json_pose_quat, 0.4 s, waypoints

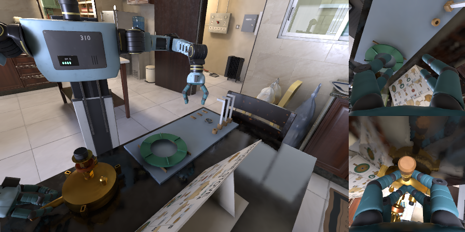R 494 -131 818, -5 78 -63, -88 -33 -34, 14, tips 18 -16 130, 19 14 130, -19 5 130, -19 -5 130. L 299 462 981, 23 -7 -97, 53 85 7, 61, tips 19 39 131, 19 -39 131, -19 -38 131, -19 39 131. Base. Camera 892 78 1302, -78 37 -51, 40 92 5
{"right": {"position": [0.494, -0.131, 0.818], "rotation": [0.357, -0.780, 0.454, 0.242], "gripper": 0.014, "thumb": [0.018, -0.016, 0.130], "index": [0.019, 0.014, 0.130], "middle": [-0.019, 0.005, 0.130], "ring": [-0.019, -0.005, 0.130]}, "left": {"position": [0.299, 0.462, 0.981], "rotation": [0.122, 0.278, 0.953, 0.000], "gripper": 0.061, "thumb": [0.019, 0.039, 0.131], "index": [0.019, -0.039, 0.131], "middle": [-0.019, -0.038, 0.131], "ring": [-0.019, 0.039, 0.131]}, "base": [0.000, 0.000, 0.000]}

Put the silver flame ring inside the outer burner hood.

{"right": {"position": [0.494, -0.131, 0.819], "rotation": [0.357, -0.780, 0.453, 0.242], "gripper": 0.000, "thumb": [0.018, -0.003, 0.125], "index": [0.020, -0.008, 0.119], "middle": [-0.019, -0.016, 0.118], "ring": [-0.019, 0.017, 0.118]}, "left": {"position": [0.206, 0.586, 0.922], "rotation": [0.157, 0.171, 0.973, -0.015], "middle": [-0.019, -0.039, 0.131]}}
